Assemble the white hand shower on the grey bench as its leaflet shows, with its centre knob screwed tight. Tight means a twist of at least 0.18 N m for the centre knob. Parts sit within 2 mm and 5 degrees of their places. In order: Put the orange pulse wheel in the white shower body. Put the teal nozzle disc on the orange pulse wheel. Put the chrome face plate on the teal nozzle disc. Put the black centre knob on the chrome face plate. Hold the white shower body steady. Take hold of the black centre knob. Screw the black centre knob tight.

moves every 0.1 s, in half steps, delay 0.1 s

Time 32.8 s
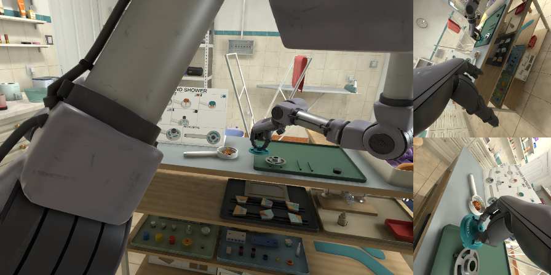C519 R557592495509595530417490555006t515533624i522562625m505544564r488542558l472539553e614547399 L459569392482595527436510423096t515512623i526395624m505394625r484394622l460398603e475533288

hold
hold
hold
hold
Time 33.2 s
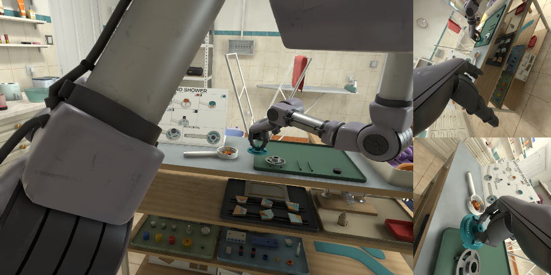C519 R556592495511595530419490558006t515533624i522562625m505544564r488542558l472539553e609548397 L459569392482595527436510423096t515512623i526395624m505394625r484394622l460398603e475533288

B503503497
B508509491
R496500502 B515516484
B522522478
B528528472
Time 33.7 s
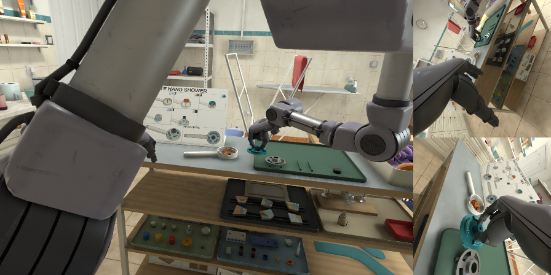C519 R555592496511595530421490560006t515533624i522562625m505544564r488542558l472539553e606548396 L456569395483595527435510425096t515512623i526395624m505394625r484394622l460398603e469533291

B533534467
B538538462
B543543457
B547546452
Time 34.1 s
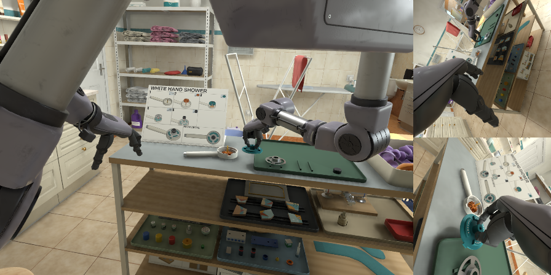C519 R550592498514595529426490567006t515533624i522562625m505544564r488542558l472539553e592548395 L443569406485595529428510431096t515512623i526395624m505394625r484394622l460398603e446533302

B550548450
B551549449
B554552447
B553552447
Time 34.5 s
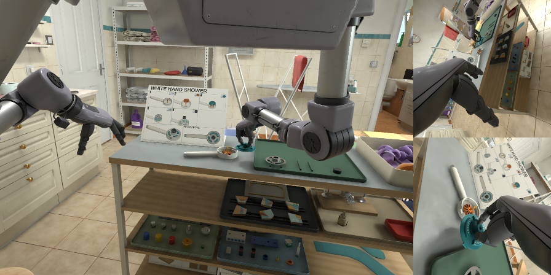C519 R544592503518595527436490577006t515533624i522562625m505544564r488542558l472539553e570548395 L425569427489595530419510442096t515512623i526395624m505394625r484394622l460398603e413533323

B553552447
B552550448
B550549449
B546545454
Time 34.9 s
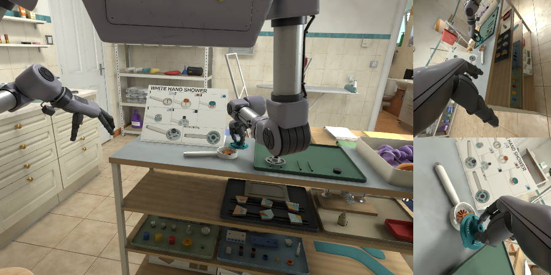C519 R537592510522595524449490585006t515533624i522562625m505544564r488542558l472539553e547548399 L408569452494595532411510455096t515512623i526395624m505394625r484394622l460398603e381533351

B543542457
B537537462
B533533466
B527528472
